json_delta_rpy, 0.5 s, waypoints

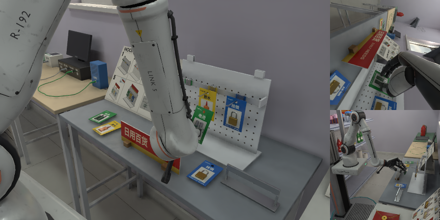R 629 -17 139, 89 -16 -43, 21 98 8, 25, tips 19 44 177, 33 88 178, 9 93 178, -14 60 80, -31 59 72. Base. Camera -4 -363 542, 73 53 -43, 59 -81 1

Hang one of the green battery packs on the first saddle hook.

{"arm": {"position": {"x": 21.5, "y": 147.9, "z": 28.9}, "rotation": {"roll": -4.1, "pitch": -18.0, "yaw": 2.6}, "grip": 0.08, "thumb": {"thumb_x": 3.7, "thumb_y": 17.3, "thumb_z": -4.9}, "index": {"index_x": -1.4, "index_y": -7.7, "index_z": -2.5}, "middle": {"middle_x": -0.5, "middle_y": -7.5, "middle_z": -2.7}, "ring": {"ring_x": -0.4, "ring_y": -0.4, "ring_z": 0.2}, "little": {"little_x": 1.0, "little_y": -0.8, "little_z": 0.3}}, "base": {"forward": 0.1, "left": 0.1, "turn_left": 0.0}}
